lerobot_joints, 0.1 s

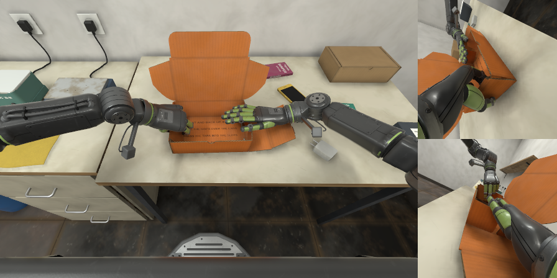R joints 56 48 -73 79 141 -59 -80, 460 -128 9, -14 51 -85, 14 86 49, 29, tips 56 104 74, 27 143 97, 4 154 102, -18 144 97, -41 124 81. L joints 77 52 -92 115 70 -39 -29, 463 102 37, 43 2 -90, -2 100 2, 25, tips 15 -25 124, 24 -67 125, 6 -64 124, -10 -42 63, -21 -40 56. Torso joints 409. Base. Head 0 55. Camera 95 0 517, 57 0 -82, 0 -100 0
{"right_j1.pos": 55.6, "right_j2.pos": 48.1, "right_j3.pos": -72.6, "right_j4.pos": 79.1, "right_j5.pos": 140.6, "right_j6.pos": -59.3, "right_j7.pos": -80.3, "right_grip.pos": 31, "right_thumb_x.pos": 56.3, "right_thumb_y.pos": 104.0, "right_thumb_z.pos": 73.8, "right_index_x.pos": 26.7, "right_index_y.pos": 143.1, "right_index_z.pos": 96.7, "right_middle_x.pos": 4.3, "right_middle_y.pos": 153.6, "right_middle_z.pos": 102.1, "right_ring_x.pos": -17.7, "right_ring_y.pos": 144.5, "right_ring_z.pos": 97.2, "right_little_x.pos": -41.4, "right_little_y.pos": 123.8, "right_little_z.pos": 81.3, "left_j1.pos": 76.7, "left_j2.pos": 51.6, "left_j3.pos": -92.5, "left_j4.pos": 115.2, "left_j5.pos": 69.9, "left_j6.pos": -39.1, "left_j7.pos": -29.3, "left_grip.pos": 26, "left_thumb_x.pos": 15.4, "left_thumb_y.pos": -25.4, "left_thumb_z.pos": 124.0, "left_index_x.pos": 23.8, "left_index_y.pos": -67.5, "left_index_z.pos": 125.1, "left_middle_x.pos": 6.0, "left_middle_y.pos": -64.0, "left_middle_z.pos": 123.6, "left_ring_x.pos": -10.2, "left_ring_y.pos": -42.3, "left_ring_z.pos": 63.1, "left_little_x.pos": -20.7, "left_little_y.pos": -39.7, "left_little_z.pos": 56.0, "t1.pos": 409.0, "forward.pos": 0.0, "left.pos": 0.0, "turn_left.pos": 0.0, "pan.pos": 0.1, "tilt.pos": 55.0}

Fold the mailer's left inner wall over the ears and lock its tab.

{"right_j1.pos": 55.4, "right_j2.pos": 48.0, "right_j3.pos": -72.8, "right_j4.pos": 78.8, "right_j5.pos": 140.5, "right_j6.pos": -59.3, "right_j7.pos": -80.2, "right_grip.pos": 31, "right_thumb_x.pos": 54.6, "right_thumb_y.pos": 104.1, "right_thumb_z.pos": 74.9, "right_index_x.pos": 26.6, "right_index_y.pos": 143.1, "right_index_z.pos": 96.6, "right_middle_x.pos": 4.1, "right_middle_y.pos": 153.1, "right_middle_z.pos": 102.3, "right_ring_x.pos": -17.6, "right_ring_y.pos": 144.0, "right_ring_z.pos": 97.7, "right_little_x.pos": -41.0, "right_little_y.pos": 123.0, "right_little_z.pos": 83.2, "left_j1.pos": 76.7, "left_j2.pos": 52.2, "left_j3.pos": -92.2, "left_j4.pos": 115.3, "left_j5.pos": 70.9, "left_j6.pos": -38.3, "left_j7.pos": -30.1, "left_grip.pos": 12, "left_thumb_x.pos": 15.4, "left_thumb_y.pos": -32.4, "left_thumb_z.pos": 123.0, "left_index_x.pos": 22.8, "left_index_y.pos": -67.0, "left_index_z.pos": 125.1, "left_middle_x.pos": 6.0, "left_middle_y.pos": -65.6, "left_middle_z.pos": 124.6, "left_ring_x.pos": -10.1, "left_ring_y.pos": -42.0, "left_ring_z.pos": 60.5, "left_little_x.pos": -20.8, "left_little_y.pos": -39.7, "left_little_z.pos": 53.9, "t1.pos": 409.0, "forward.pos": -0.1, "left.pos": 0.0, "turn_left.pos": 0.0, "pan.pos": -0.1, "tilt.pos": 54.9}
